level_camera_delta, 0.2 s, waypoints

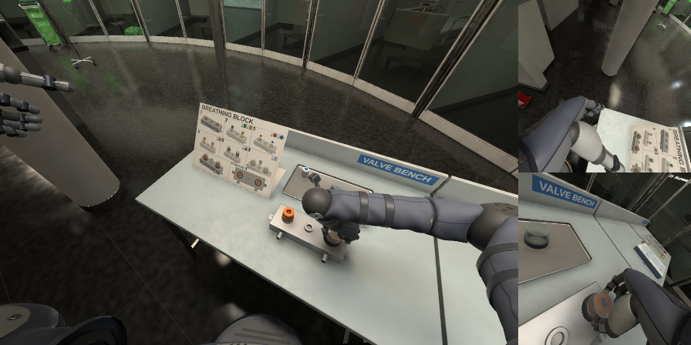R 244 571 270, 1 100 0, 100 -1 0, 30, tips 15 16 124, 15 76 126, 6 45 63, -10 43 56, -22 41 51. L -364 152 311, 35 65 67, 90 -43 -5, 96, tips 15 12 123, 21 -106 124, 4 -106 125, -13 -107 122, -28 -104 102. Base. Camera 661, 0 73 68, 100 0 0

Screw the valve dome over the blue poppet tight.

R500500500500500500502t500498500i501502500m500500500r500499500l501499500 L500500500 B500500500
